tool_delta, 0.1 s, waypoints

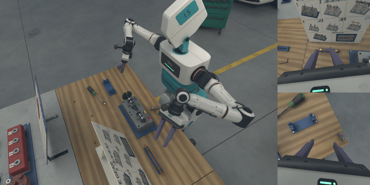R -169 909 1119, -28 95 13, 12 -10 99, 86. L 71 833 434, -37 82 -43, -66 9 75, 50. Base. Camera 1025, -4 73 68, 100 5 0

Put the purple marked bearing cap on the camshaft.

R530573538487499559501 L500500500500500500500 B500500500
